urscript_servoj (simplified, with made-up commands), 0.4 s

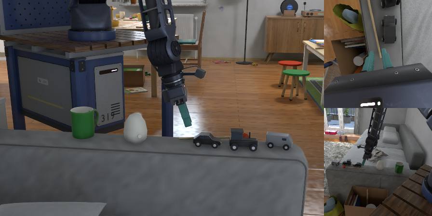R joints 21 54 4 110 62 14 60, 806 -225 60, 24 21 -95, 66 -76 0, 22. Camera 1593 -1133 444, -68 68 -28, 71 70 0
servoj([0.3665, 0.9358, 0.0768, 1.9278, 1.0856, 0.2431, 1.0453])
rq_move(204)

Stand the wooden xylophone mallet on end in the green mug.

servoj([0.3974, 1.0007, 0.1229, 1.8954, 1.1066, 0.1960, 1.0025])
